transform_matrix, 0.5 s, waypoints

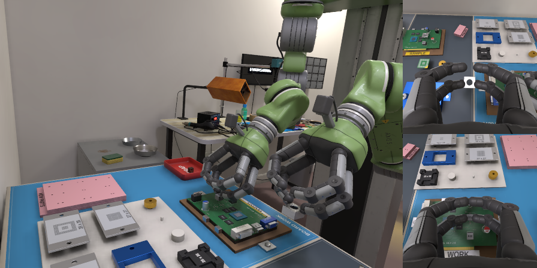R 610 29 50, 71 -6 -71, -8 -100 0, 0, tips 18 -8 130, 18 5 130, -18 11 131, -18 -12 132. L 617 205 109, 74 -6 -67, -8 -100 0, 9, tips 18 13 131, 18 -13 131, -18 -16 132, -18 16 132. Base. Camera 948 415 289, -60 -77 -23, -80 60 7
right matrix: 0.704 -0.080 0.706 0.610 -0.056 -0.997 -0.057 0.029 0.708 0.001 -0.706 0.050; gripper: 0.000; thumb: 0.018 -0.008 0.130; index: 0.018 0.005 0.130; middle: -0.018 0.011 0.131; ring: -0.018 -0.012 0.132
left matrix: 0.666 -0.082 0.741 0.617 -0.054 -0.997 -0.062 0.205 0.744 0.001 -0.669 0.109; gripper: 0.009; thumb: 0.018 0.013 0.131; index: 0.018 -0.013 0.131; middle: -0.018 -0.016 0.132; ring: -0.018 0.016 0.132
base: 0.000 0.000 0.000

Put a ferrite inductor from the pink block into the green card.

right matrix: 0.703 -0.086 0.706 0.609 -0.064 -0.996 -0.058 0.029 0.708 -0.004 -0.706 0.042; thumb: 0.018 -0.007 0.130; index: 0.018 0.003 0.130; middle: -0.018 0.006 0.129; ring: -0.018 -0.007 0.129
left matrix: 0.672 -0.087 0.736 0.616 -0.061 -0.996 -0.062 0.204 0.738 -0.003 -0.674 0.109; gripper: 0.010; index: 0.018 -0.013 0.130; middle: -0.018 0.013 0.110; ring: -0.018 -0.013 0.109
